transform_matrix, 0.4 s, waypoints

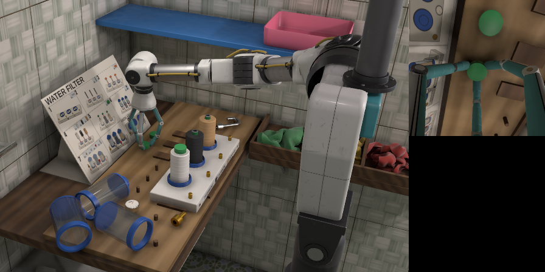R 659 -482 813, 0 0 -100, -97 26 0, 29, tips 0 -21 198, 17 11 199, -19 11 199. Base. Camera -25 841 1702, 29 -82 -50, -93 -36 5
matrix: -0.258 -0.966 0.005 0.659 -0.966 0.258 -0.001 -0.482 0.000 -0.005 -1.000 0.813; gripper: 0.029; thumb: 0.000 -0.021 0.198; index: 0.017 0.011 0.199; middle: -0.019 0.011 0.199
base: 0.000 0.000 0.000

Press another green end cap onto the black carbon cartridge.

matrix: -0.151 -0.989 0.004 0.637 -0.989 0.151 0.000 -0.480 0.000 -0.004 -1.000 0.863; gripper: 0.014; thumb: 0.000 -0.003 0.193; index: -0.006 -0.004 0.189; middle: 0.004 -0.002 0.190
